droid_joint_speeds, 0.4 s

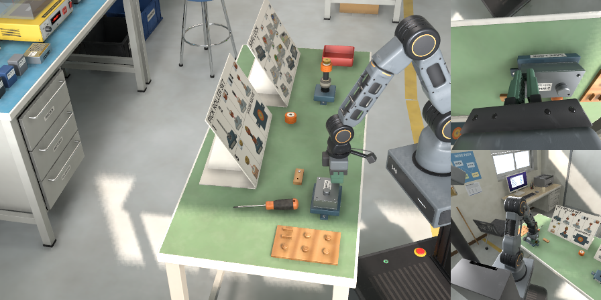R joints 8 19 132 0 30 -167, 385 -46 886, -1 0 -100, 36 93 0, 8. Torso joints 500. Base. Camera 1055 1266 2142, -19 -77 -61, -96 28 -5

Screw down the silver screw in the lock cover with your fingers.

[0.01, 0.00, 0.01, 0.01, 0.00, 0.48, 1.00, 0.000, 0.000, 0.000, 0.000]
